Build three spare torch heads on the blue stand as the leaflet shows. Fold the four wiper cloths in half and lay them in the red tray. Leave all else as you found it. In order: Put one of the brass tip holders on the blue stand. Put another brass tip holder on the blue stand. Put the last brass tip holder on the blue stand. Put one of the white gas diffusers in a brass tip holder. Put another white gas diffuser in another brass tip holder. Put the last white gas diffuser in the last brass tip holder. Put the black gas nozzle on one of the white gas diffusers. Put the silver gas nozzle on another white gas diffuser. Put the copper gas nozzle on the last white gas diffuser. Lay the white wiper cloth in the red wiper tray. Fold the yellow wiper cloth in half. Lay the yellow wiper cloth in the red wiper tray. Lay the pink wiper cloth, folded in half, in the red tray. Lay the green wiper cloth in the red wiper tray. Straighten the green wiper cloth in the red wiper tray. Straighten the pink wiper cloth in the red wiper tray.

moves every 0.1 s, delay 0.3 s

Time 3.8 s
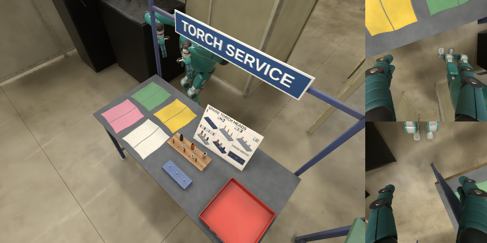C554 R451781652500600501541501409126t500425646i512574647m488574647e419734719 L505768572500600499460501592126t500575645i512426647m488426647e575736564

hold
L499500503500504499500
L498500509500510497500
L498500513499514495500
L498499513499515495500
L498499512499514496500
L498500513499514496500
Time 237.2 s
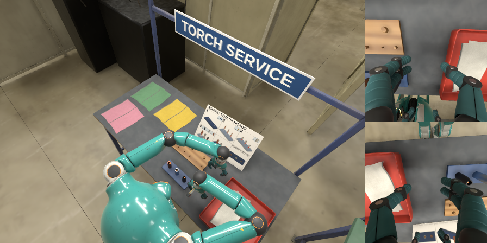C554 R515795339500600501429499570060t500461645i512538647m488538647e573734287 L547793372500600501571501430059t500539646i512462647m488462647e478737393

B500540500
B500540500
B500540500
B500540500
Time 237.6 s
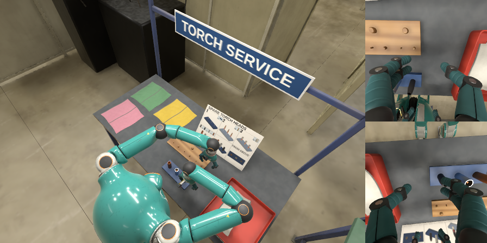C554 R503795351500600501429499570060t500461645i512538647m488538647e561734299 L535793384500600501571501430059t500539646i512462647m488462647e466737405

B500540500
B500540500
B500540500
B500539500
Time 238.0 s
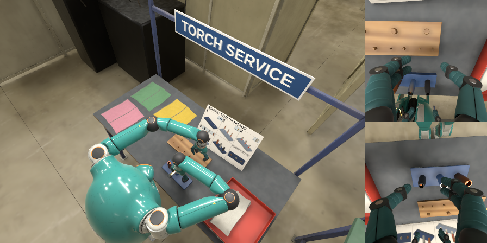C554 R490795363500600501429499570060t500461645i512538647m488538647e548734312 L522793397500600501571501430059t500539646i512462647m488462647e453737418

B500539500
B500539499
B500538499
B500537500
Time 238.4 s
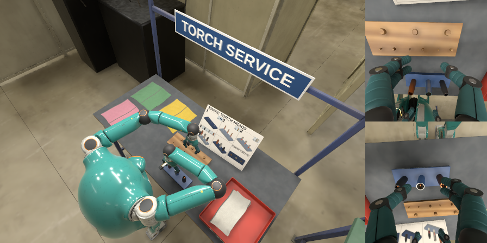C554 R477795376500600501429499570060t500461645i512538647m488538647e535734324 L510793409500600501571500430059t500539646i512462647m488462647e440737430

B500537501
B500536500
B500535500
B500534500
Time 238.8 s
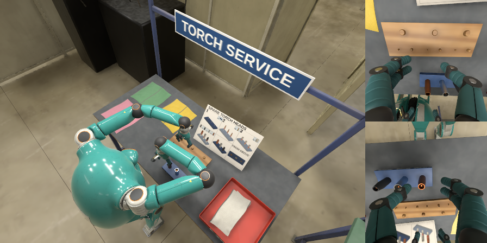C554 R465795387500600501429499570060t500461645i512538647m488538647e523734336 L498793421500600501571501430059t500539646i512462647m488462647e428737442

B500533500
B500532500
B500530500
B500529500
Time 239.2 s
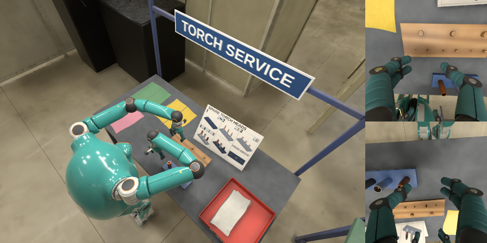C554 R453795399500600501429499570060t500461645i512538647m488538647e510734349 L485793433500600501571500430059t500539646i512462647m488462647e415737455

B500528500
B500527500
B500525500
B500523500
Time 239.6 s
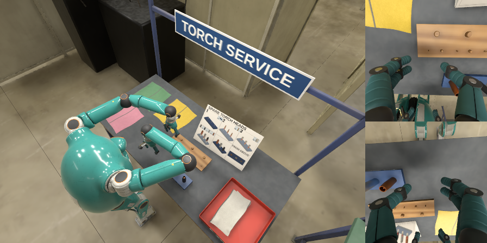C554 R445795407500600501429499570060t500461645i512538647m488538647e502734356 L477793441500600501571500430059t500539646i512462647m488462647e408737462

B500522500
B500520500
B500518500
B500517500
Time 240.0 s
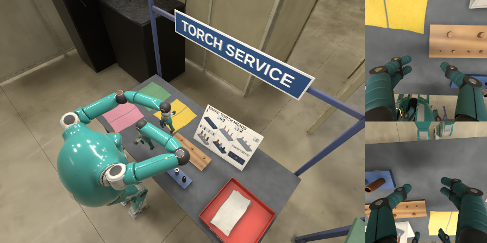C554 R436795416500600501429499570060t500461645i512538647m488538647e493734366 L469793449500600501571500430059t500539646i512462647m488462647e398737472

B500515500
B500513500
B500511500
B500510500
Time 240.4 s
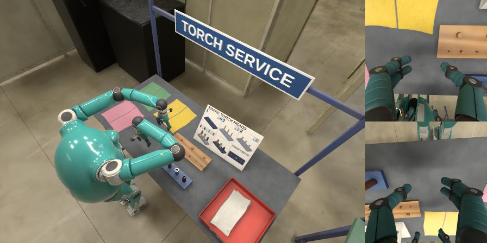C554 R431795421500600501429499570060t500461645i512538647m488538647e487734371 L463793455500600501571500430059t500539646i512462647m488462647e392737477

B500508500
B500506500
B500504500
hold
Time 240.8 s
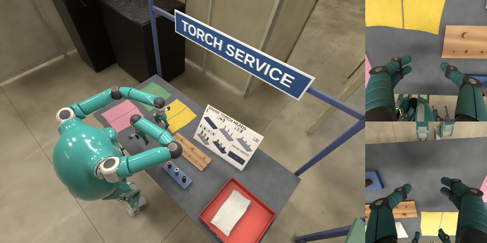C554 R428795424500600501429499570060t500461645i512538647m488538647e484734374 L460793458500600501571500430059t500539646i512462647m488462647e389737480

hold
R501500501t500501500i500499500m500499500 L498500502t500499500i500501500m500501500
R506500505t500503500i500498500m500498500 L487501514t500497500i500502500m500502500
R511501511t500507499i500495499m500495499 L475502528t500493499i500505499m500505499
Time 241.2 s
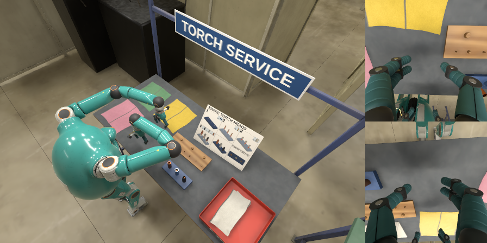C554 R427795425500600501429499570060t500461645i512538647m488538647e483734375 L459793459500600501571500430059t500539646i512462647m488462647e389737481

R515502517500501500500t500502500i500498500m500498500 L468503535t500498500i500502500m500502500
R518502520 L466503537t500501500
R521503522 L465503537
R523504525 L465504537
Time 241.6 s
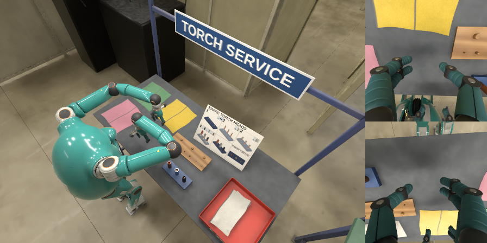C554 R430795428499600501429499570053t500465645i512535646m488535646e484734375 L452793467500600501571500430052t500534645i512465646m488465646e383737488

R524506529t500499500 L465505538
R524507532500501500500 L466506537
R524507535 L469506535
R525508537 L471507532
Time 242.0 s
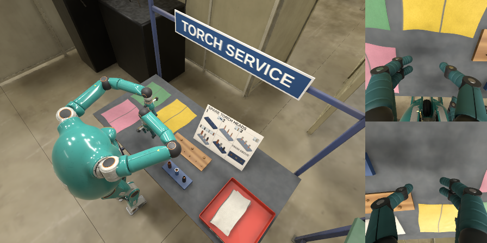C554 R440797439499600501429499571054t500464645i512535647m488535647e483736376 L436795483500600501571500430055t500536646i512465647m488465647e367737502

R524510539e490505524 L474507529
R522512541501501500500e487506527 L477507526
R519514542e484508529 L481506522
R516516541 L485505518
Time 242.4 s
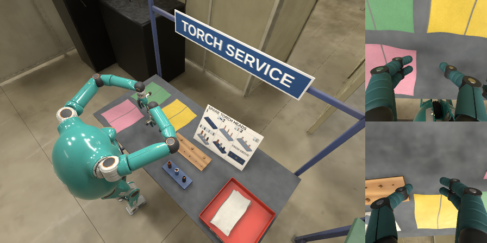C554 R451800455499600500430499571055t500463645i512535647m488535647e481740384 L423798498500600501571500430055t500537646i512465647m488465647e351739511

R514517538 L489506513
R513518536 L492505510
R511519531501501499500 L495503507
R508520526 L497502505
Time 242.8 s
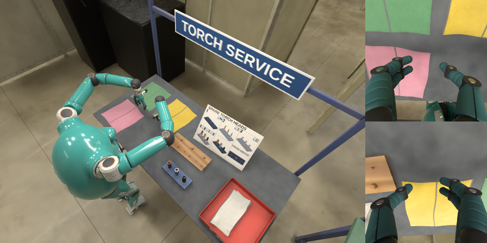C554 R460808475499600500431499572055t500463645i512535647m488535647e471745400 L415801508500600500571500430055t500537646i512465647m488465647e341740514

R505520519 L498502502
R503518512501501500500 L499502501
R502510506
R500503502
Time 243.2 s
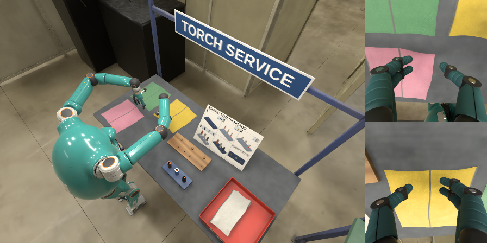C554 R464816486499600501431499572055t500463645i512535647m488535647e461750411 L413802510500600500571500430055t500537646i512465647m488465647e339740514

hold
hold
R499508501
R498514503
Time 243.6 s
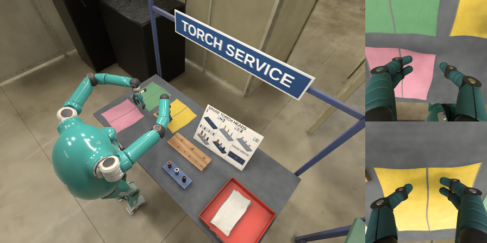C554 R464819488499600501432498573055t500463645i512535647m488535647e459752413 L413802510500600501571501430055t500537646i512465647m488465647e339740514

R497515503
R499512502
R499509500
R500507500
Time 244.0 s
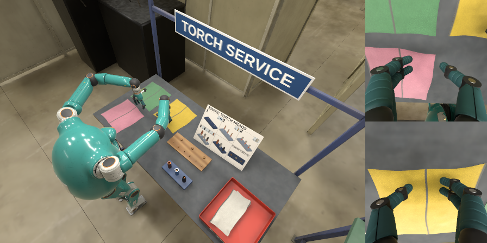C554 R463824489499600501432498573055t500463645i512535647m488535647e458754414 L413802510500600501571501430055t500537646i512465647m488465647e339740514

hold
hold
hold
R500502500t500505500i500495500m500495500
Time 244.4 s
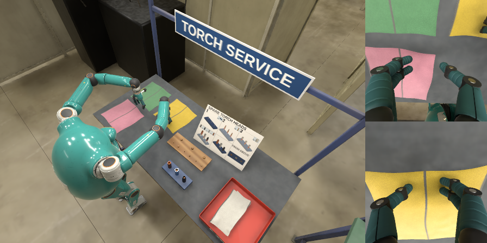C554 R463826489499600501432499573055t500463645i512535647m488535647e457756414 L413802510500600501571501430055t500537646i512465647m488465647e339740514

R500503500
Rm500495500
Rt500500501i500495500m500495500
Ri500495500m500495500
Ri500495500m500495500
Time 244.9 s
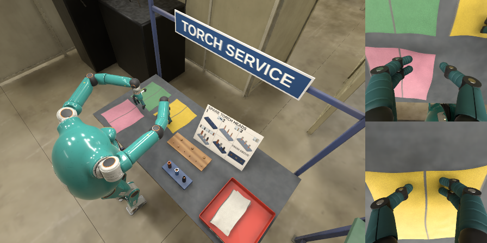C554 R463826489499600501432499573052t500464645i512534647m488533647e457756414 L413802510500600501571501430055t500537646i512465647m488465647e339740514

Ri500495500m500495500
Rt500501500i500495500m500495500
Ri500495500m500495500
Ri500494500m500495500
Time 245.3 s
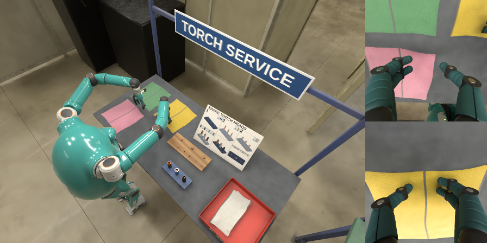C554 R463826489500600501432499573048t500463646i512530647m488527647e457756415 L413802510500600501571501430055t500537646i512465647m488465647e339740514

Rm500495500
R501503499t500501500i500494500m500495500
R501502499i500498500m500494500
Ri500499499m500495500
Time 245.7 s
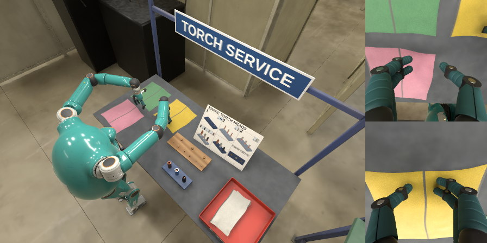C554 R463826489499600501432499573045t500463646i512528647m488521647e457756415 L413802510500600501571501430055t500537646i512465647m488465647e339740514

Rm500494500
Ri500498499m500494500
Ri500499500m500494500
Rm500494500
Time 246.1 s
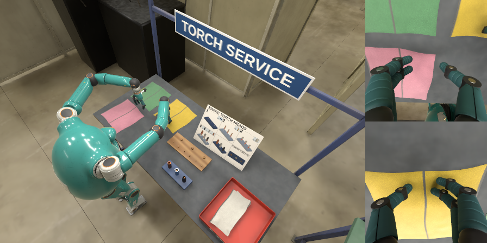C554 R463826489499600501432498573042t500463646i512528647m488516647e457756414 L413802510500600501571501430055t500537646i512465647m488465647e339740514

Rm500494500
Rm500494500
Rm500493499
Ri500499500m500497499
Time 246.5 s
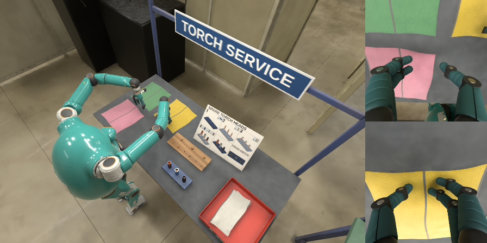C554 R463826489499600501432499573038t500463646i512527647m488509647e457756414 L413802510500600501571501430055t500537646i512465647m488465647e339740514

R502502499499500500500t500511498i500492498m500491496
Rt500521495i500484496m500484492
Rt500528491i500479493m500480489
Rt500523492i500482494m500483492
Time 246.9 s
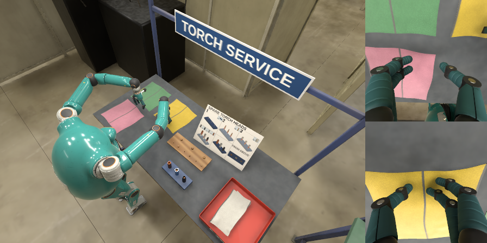C554 R463826489499600502432498573036t500464646i512527647m488507648e457756414 L413802510500600501571501430055t500537646i512465647m488465647e339740514

Rt500515495i500487496
Rt500494505i500506505m500508506
Rt500495505i500507506
Rt500497504i500506505m500511504
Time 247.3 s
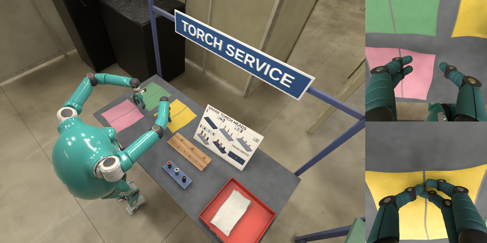C554 R463826489499600501432499573000t500487640i512505640m488492641e457756415 L413802510500600501571501430055t500537646i512465647m488465647e339740514

Rt500501502i500500502m500508502
Rt500503501i500497501m500501501
Rt500504500i500496500
Rt500505500i500495500
